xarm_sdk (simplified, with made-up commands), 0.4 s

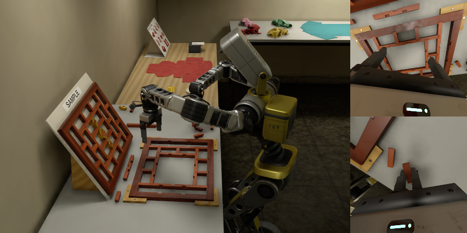R 377 -24 58, 0 0 -100, 99 -12 0, 15. L 413 351 179, 0 0 -100, 0 -100 0, 110. Base. Camera -379 1510 1028, 44 -76 -48, -87 -49 -2
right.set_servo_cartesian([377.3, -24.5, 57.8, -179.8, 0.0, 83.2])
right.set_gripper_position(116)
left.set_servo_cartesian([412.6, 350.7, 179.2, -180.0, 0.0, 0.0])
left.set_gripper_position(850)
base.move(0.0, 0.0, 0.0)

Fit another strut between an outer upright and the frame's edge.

right.set_servo_cartesian([358.2, 59.6, 57.6, -179.9, -0.1, 100.2])
right.set_gripper_position(0)
left.set_servo_cartesian([412.7, 350.6, 178.9, -180.0, 0.0, 0.0])
